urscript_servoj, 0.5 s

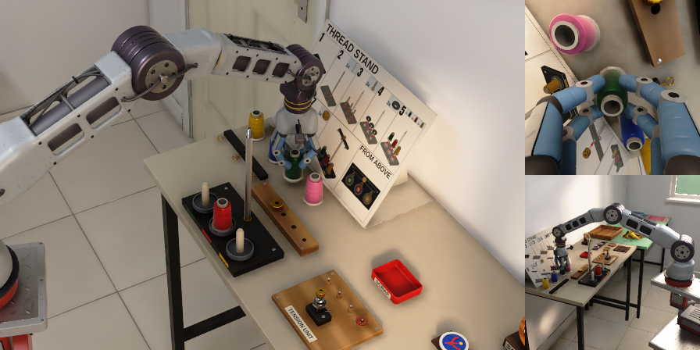R joints 67 63 55 0 62 -149, 571 -688 68, 0 0 -100, 13 99 0, 14, tips 19 -15 145, 18 15 145, -18 14 145, -18 -14 145. Torso joints 420. Camera -892 -281 1363, 73 -17 -66, -20 -98 3
servoj([1.1668, 1.0940, 0.9615, -0.0003, 1.0810, -2.6060])
rq_move(226)
set_thumb([0.019, -0.015, 0.145])
set_index([0.018, 0.015, 0.145])
set_middle([-0.018, 0.014, 0.145])
set_ring([-0.018, -0.014, 0.145])
set_torso([0.420])

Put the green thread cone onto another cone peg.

servoj([1.1268, 0.8182, 1.3510, -0.0021, 0.9642, -2.3953])
rq_move(255)
set_thumb([0.018, -0.005, 0.141])
set_index([0.018, 0.000, 0.139])
set_middle([-0.018, -0.002, 0.138])
set_ring([-0.018, 0.003, 0.139])
